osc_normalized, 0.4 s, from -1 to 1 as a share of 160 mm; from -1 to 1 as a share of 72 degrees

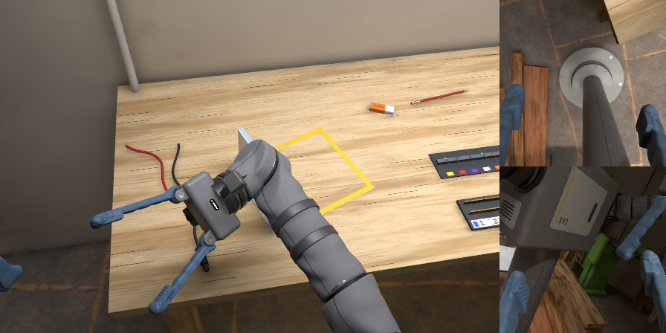R 332 -229 1113, -66 75 8, 66 52 55, 124. L 339 -26 1138, 0 0 -100, -44 -90 0, 124. Camera 96 -380 1638, 60 -3 -80, -4 -100 0

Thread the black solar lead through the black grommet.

[0.110, 0.054, -0.310, -0.180, -0.311, 0.077, -1.00, 0.000, 0.000, 0.000, 0.000, 0.000, 0.000, -1.00]
